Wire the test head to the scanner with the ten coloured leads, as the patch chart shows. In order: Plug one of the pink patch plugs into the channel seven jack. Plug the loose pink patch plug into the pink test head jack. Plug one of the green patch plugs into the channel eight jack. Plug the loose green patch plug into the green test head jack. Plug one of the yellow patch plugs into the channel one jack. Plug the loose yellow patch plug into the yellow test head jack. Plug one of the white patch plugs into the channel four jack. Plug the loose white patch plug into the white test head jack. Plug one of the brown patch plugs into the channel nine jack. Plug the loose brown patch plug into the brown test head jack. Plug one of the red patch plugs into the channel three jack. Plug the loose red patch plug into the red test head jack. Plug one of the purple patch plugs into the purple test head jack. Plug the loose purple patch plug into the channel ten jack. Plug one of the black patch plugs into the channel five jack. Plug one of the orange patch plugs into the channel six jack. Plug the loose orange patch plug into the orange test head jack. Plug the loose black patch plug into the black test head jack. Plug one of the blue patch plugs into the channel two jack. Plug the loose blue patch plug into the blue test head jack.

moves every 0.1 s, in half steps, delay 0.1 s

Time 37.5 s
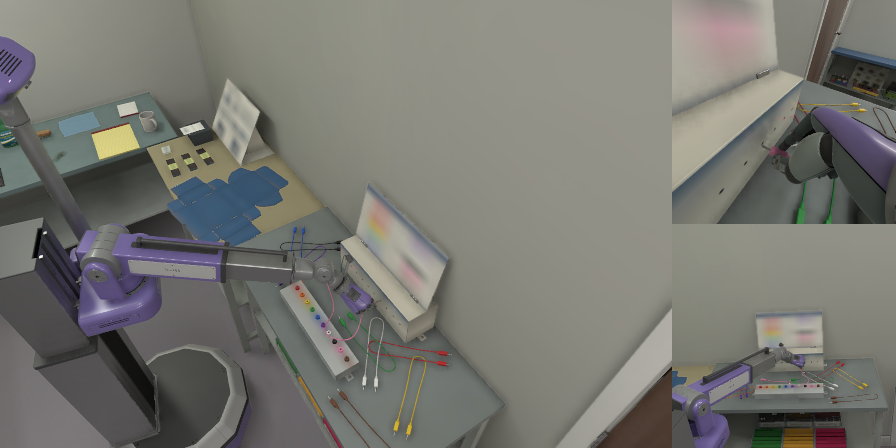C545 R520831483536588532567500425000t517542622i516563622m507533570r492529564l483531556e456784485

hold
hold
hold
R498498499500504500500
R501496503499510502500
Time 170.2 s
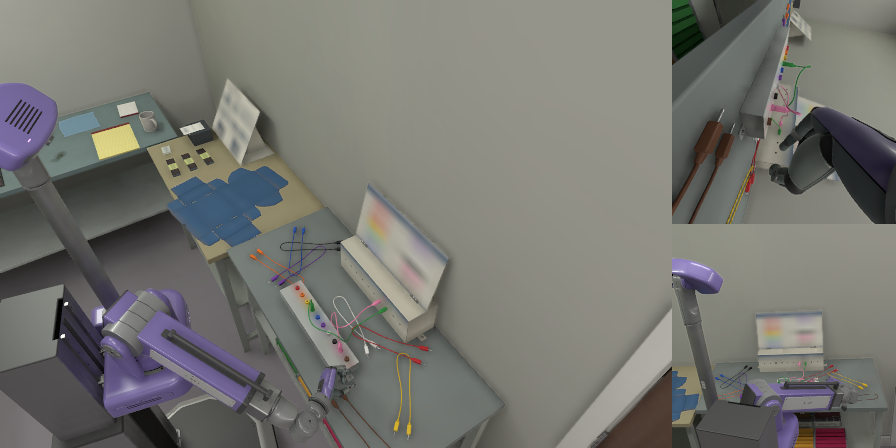C545 R502831412581547536471478593008t515528622i515566623m506536587r492532578l482532570e450800377

B510463500
B508471500
B505482501
B502492500
hold
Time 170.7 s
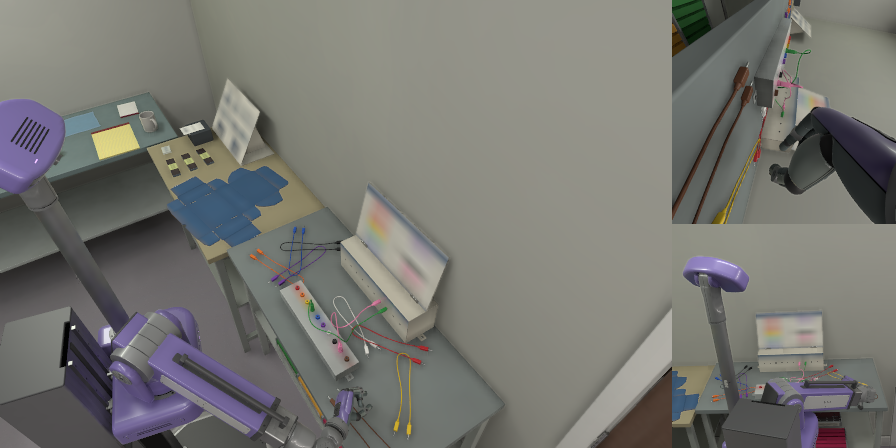C545 R513831397581547536471478593008t515528622i515566623m506536587r492532578l482532570e461800362

hold
hold
hold
R507500500498504496500
R513500501494510490500
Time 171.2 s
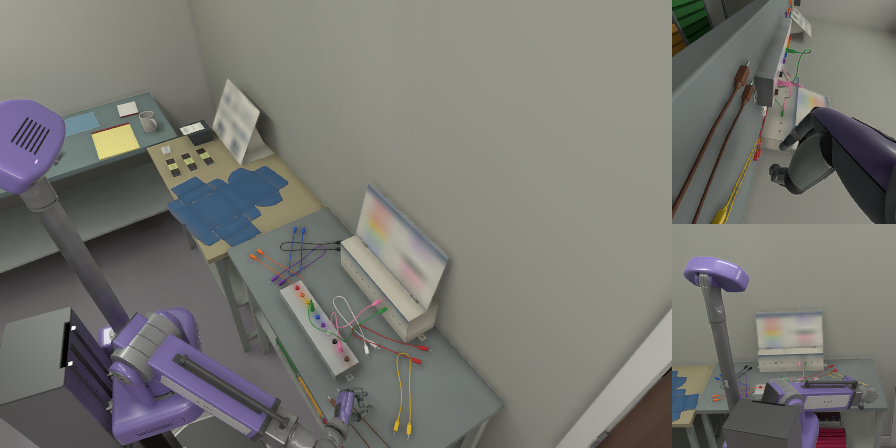C545 R512831397581547536471479593008t515528622i515566623m506536587r492532578l482532570e461800362

R529500503488518481500
R542502504479526472500
R558504504467534465500
R564504505458542462500
R560504505448546465500
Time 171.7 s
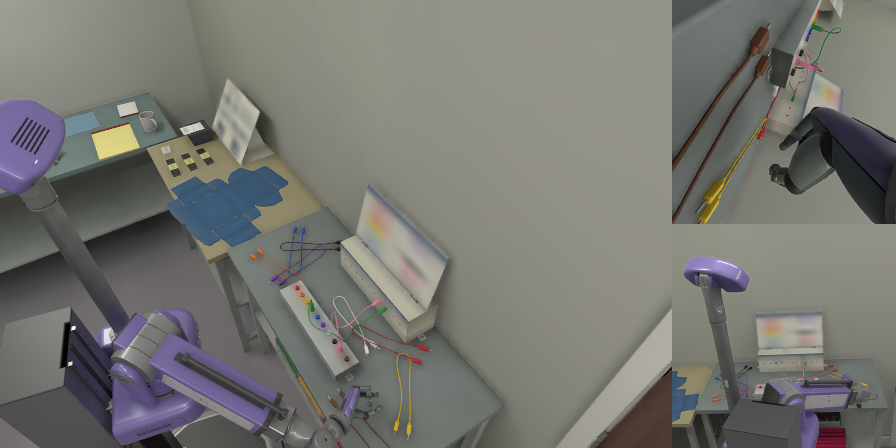C545 R520831396591537519482493598008t515528622i515566623m506536587r492532578l482532570e459800369

R548504505442546473500
R538504506436544483500
R529502505433540491500
R517502503444530500500
R511502502460522505500
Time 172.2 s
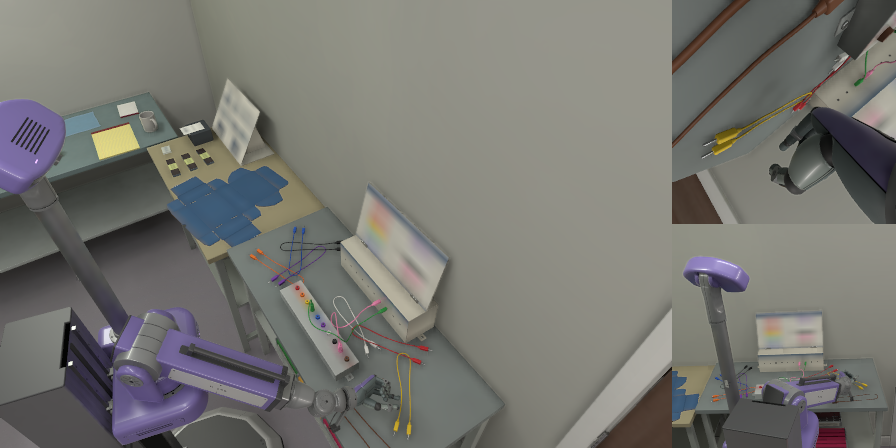C545 R534831396594509469524544586008t515528622i515566623m506536587r492532578l482532570e459800391

R509500501470516508500
R512496500471516506500
R513494498468516507500
R515500502457520522500
R515502502448524537500
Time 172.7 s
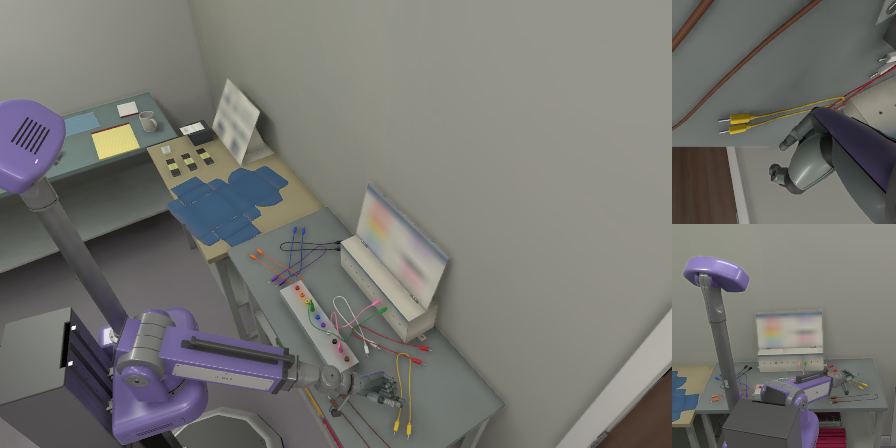C545 R537831395588501452534569564008t515528622i515566623m506536587r492532578l482532570e462798403

R510502506446522554500
R508496502450520559500
R501494503459516566500
R497494501468512574500
R498492499480506579500
